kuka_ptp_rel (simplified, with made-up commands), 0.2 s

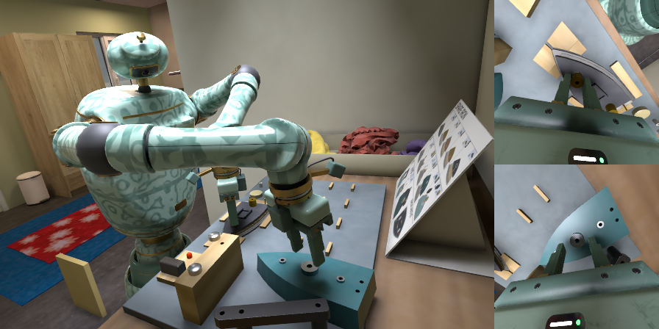R joints 110 28 -104 54 -100 92 -64, 681 -240 905, 8 15 -99, 87 -50 0, 44. L joints 123 -12 -118 84 136 -73 137, 440 -104 863, 0 0 -100, -53 85 0, 21. Torso joints 225. Base. Camera 824 -659 1226, -48 82 -31, 88 46 -13

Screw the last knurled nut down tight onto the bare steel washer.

R: PTP_REL {A1 -0.02, A2 -0.04, A3 0.00, A4 -0.08, A5 0.01, A6 0.01, A7 -0.04}
L: PTP_REL {A1 -2.27, A2 0.81, A3 2.38, A4 -0.51, A5 -1.71, A6 -3.22, A7 -10.28}
L: GRIP(13.0)
